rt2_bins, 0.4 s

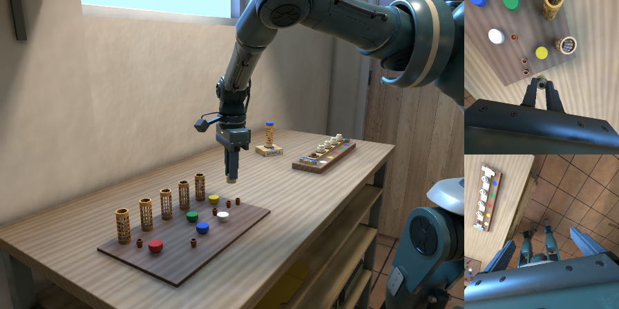R 399 -121 377, 0 0 -100, 0 -100 0, 110. L 170 567 80, 1 1 -100, 97 26 1, 18. Base. Camera -690 648 392, 95 -9 -29, -10 -100 0

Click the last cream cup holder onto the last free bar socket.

0 128 128 128 128 128 128 0 186 80 133 129 127 107 219 128 128 128
